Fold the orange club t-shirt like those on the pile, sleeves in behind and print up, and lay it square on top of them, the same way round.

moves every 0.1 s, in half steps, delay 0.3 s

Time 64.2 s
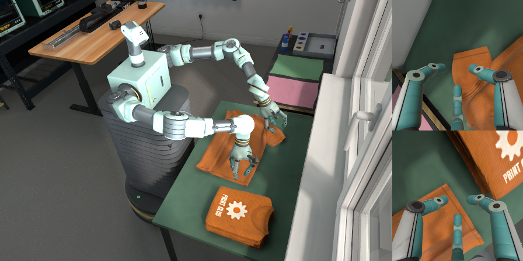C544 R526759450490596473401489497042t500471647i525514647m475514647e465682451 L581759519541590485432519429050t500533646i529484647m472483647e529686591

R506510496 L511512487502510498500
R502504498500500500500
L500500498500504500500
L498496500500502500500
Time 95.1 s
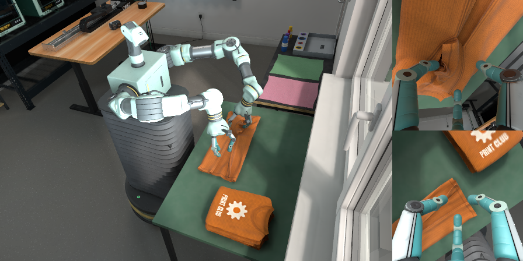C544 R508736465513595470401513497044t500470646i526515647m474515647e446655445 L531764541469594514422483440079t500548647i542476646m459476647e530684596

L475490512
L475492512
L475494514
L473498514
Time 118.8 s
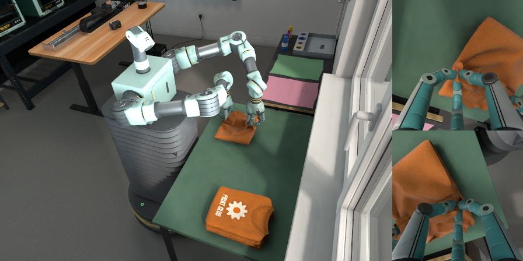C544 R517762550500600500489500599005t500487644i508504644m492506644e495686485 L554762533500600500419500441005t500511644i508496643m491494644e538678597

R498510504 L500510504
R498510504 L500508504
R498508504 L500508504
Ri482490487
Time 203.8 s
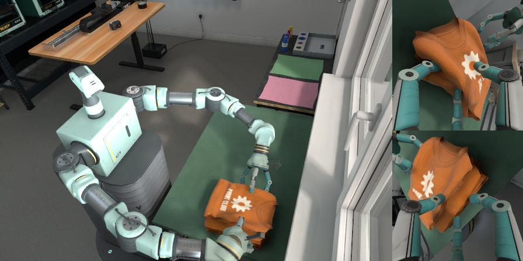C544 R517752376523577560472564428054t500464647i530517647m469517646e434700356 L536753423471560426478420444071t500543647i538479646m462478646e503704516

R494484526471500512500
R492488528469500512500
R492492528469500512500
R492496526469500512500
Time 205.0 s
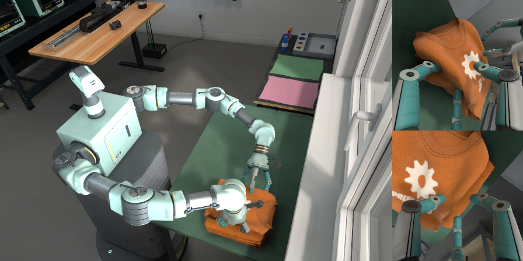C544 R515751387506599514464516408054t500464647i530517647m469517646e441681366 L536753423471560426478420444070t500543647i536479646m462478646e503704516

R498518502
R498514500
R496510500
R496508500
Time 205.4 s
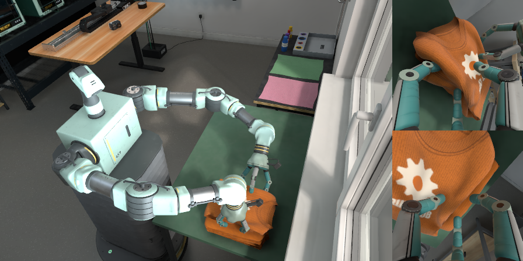C544 R515754388503600508464509407054t500464647i530517647m469517646e444682370 L536753423471560426478420444070t500543647i537479646m462478646e503704516

hold
hold
hold
R498504504504500498500t500502500i499499500m501500500
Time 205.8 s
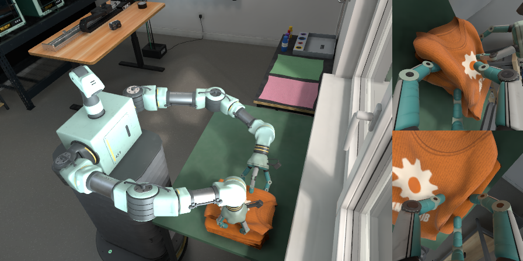C544 R515756388504600508464509407055t500464647i530517647m469517646e444683370 L536753423471560425478420444071t500543647i537478646m462478646e503704516

R500506506510500497500t500505499i494497499m506497499
R499506508510500497500t500504500i497498500m503499500
R499506510510500497500t500502499i497498499m503498499
R499504510508500497500t500505499i493496498m506496498
R499504510508500497500t500506499i492495498m508495498
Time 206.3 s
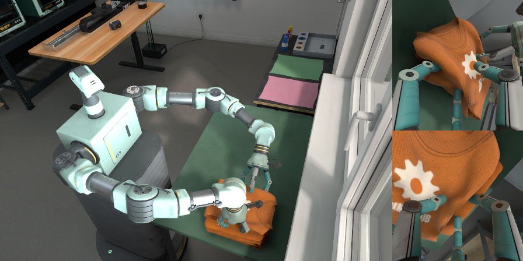C544 R515756389505599512464513408048t500468646i527516646m472516646e444684369 L536753423471560425478420444071t500543647i537478646m462478646e503704516

R499504510508500497500
R499502508508500499500t500504500i495497499m505497499
R498502506508500499500t500503500i496498499m504498499
R498502504508500497500t500503500i496498499m504498499
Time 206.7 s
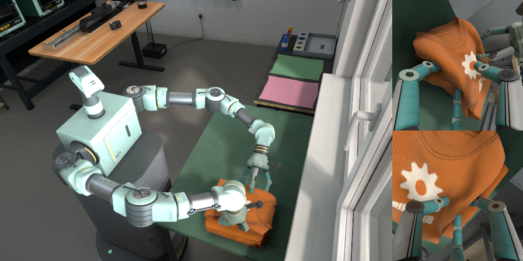C544 R516757391507598518464519409032t500475645i520511644m479512644e443686367 L536753423471560426478420444071t500543647i537478646m462478646e503704516

R498502504508500497500 Li500500501
R498500504508500497500t500502500i497498500m503498500
R498500504t500502500
R498500504504500498500t500502500i498498500m503499500
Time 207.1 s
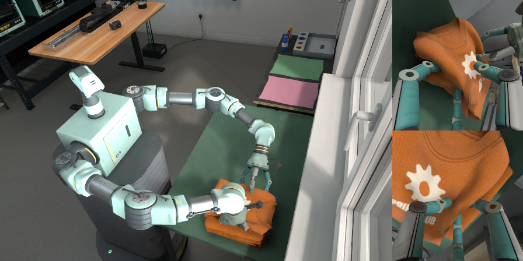C544 R516757392509597522465524410024t500479644i516510644m483510644e442687366 L536753423471560426478420444071t500543647i537478646m462478646e503704516

Rt500503500i498498499m503498499
Ri497498499
Rt500502500
Rt500502500m502499500
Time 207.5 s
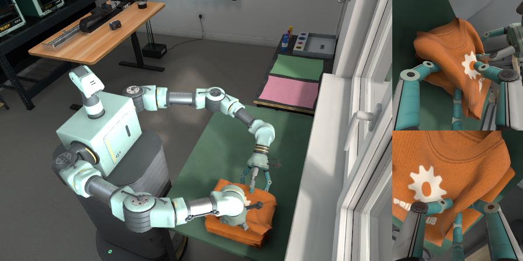C544 R516757393510596526465528411020t500481644i514509644m485509644e441688365 L536753423471560426478420444070t500543647i537479647m462478646e503704516

Rt500502500 Li501500499
Rt500503500i498498500m502498500
R496500500m502498499
Ri497498499m503498499
R496498500t500503499i497498499
Rt500504499
hold
Ri498498499m502498499
Ri497498499
hold
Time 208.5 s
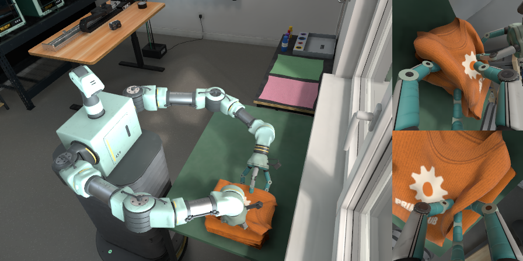C544 R516757393510596526465528411012t500484645i511507644m489507643e441688365 L536753423471560426478420444071t500543647i537479646m462478646e503704516

Rt500504499
Ri498497499m502499500
hold
Ri497497498m503498499
Rt500504499
hold
Ri497497499m503498499
Rt500505498
hold
Ri497497498
hold
Rt500507497i495496497m505497497
R496500500t500512495i489493494m510493494 L498496502
R496498500t500513494i487491492m513492492 L498494502
R496496500t500513494 L498492502
R496494498t500513493i488491492 L496492500
R496492496 L496490500
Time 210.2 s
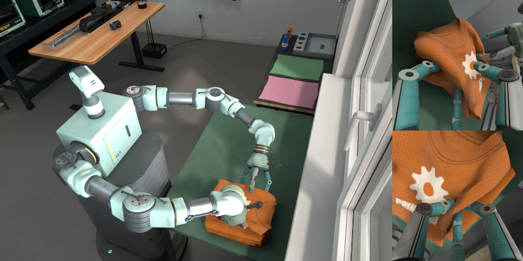C544 R516757393510596526465528411007t500486645i508506644m492505643e441688365 L536753423471560426478420444071t500543647i537479646m462478646e503704516

R496492496 L496490500
R494492494 L496490500
R494492494 L494492498e501494486
R495492492500502500500 L494494496
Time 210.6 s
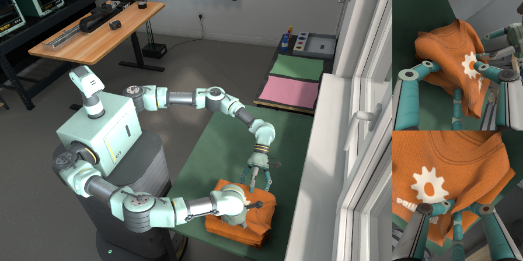C544 R516756393510596526465528411005t500486645i507506643m492505643e441688365 L536752423471560426478420444071t500543647i538479646m462478646e503704516

R495494492 L493496491
R493496489 L493498491
R493498489500502500500 L493498491
R493498489 L493498491
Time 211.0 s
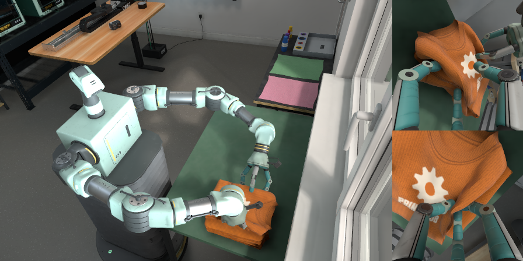C544 R516755392510596526465528411005t500486645i507506643m492505643e441687364 L536751423471560425478420444071t500543647i538479646m462478646e503702516

R495498490 L493498491
R495498490 L493496491
R495498490500502500500 L493496491
R493498491 L493496491
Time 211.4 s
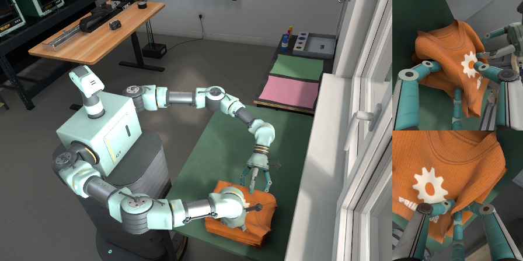C544 R515755390510596526463528411005t500486645i507506643m492505643e440687363 L535751421471560426478420444071t500543647i538479646m462478646e503702515

R493496491 L493498491
R495496492 L492498493
R495496492498502500500 L494498494
L494496496
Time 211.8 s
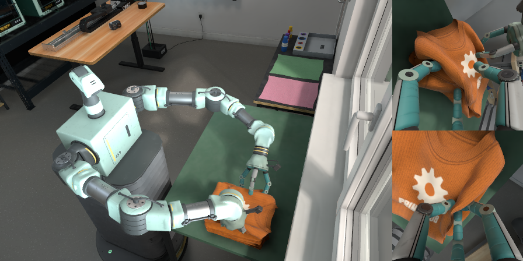C544 R515755388511596526463528411005t500486645i507506643m492505643e439687362 L535751419471560426478420444071t500543647i538479646m462478646e503702514

hold
R496498500
hold
hold
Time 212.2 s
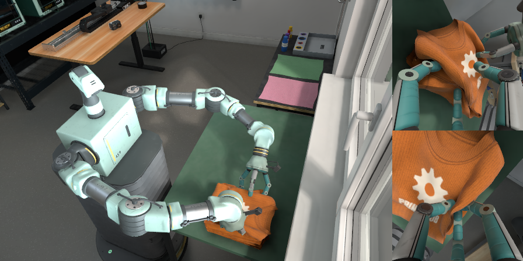C544 R514755386511596525462527412005t500486645i507506643m492505643e438687361 L534751418471560426478420444071t500543647i538479646m462478646e503703513

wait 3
L498498504500500502500
L497498508502500502500
L497498510502500504500
L495498510502500504500
L495498510502500506500
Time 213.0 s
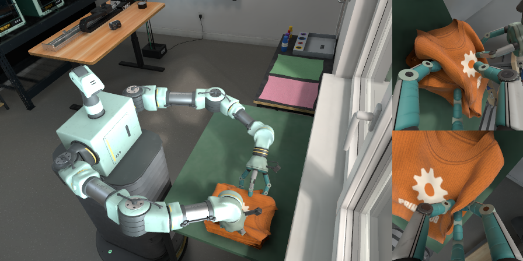C544 R514755386511596525462527412005t500486645i507506643m492505643e438687361 L534751418471560426478420444071t500543647i538479646m462478646e503703513

L495500508502500506500
L495502508504500506500
L494502506
L494500506502500504500
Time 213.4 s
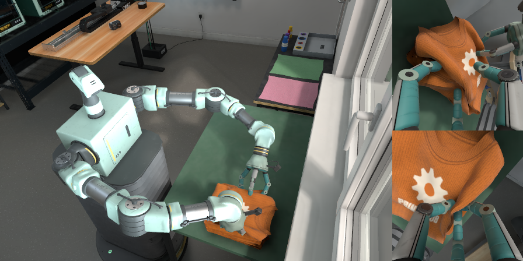C544 R514755386511596525462527412005t500486645i507506643m492505643e438687361 L534751420469560426481420443071t500543647i538479646m462478646e503703513

hold
Li499499501
hold
hold
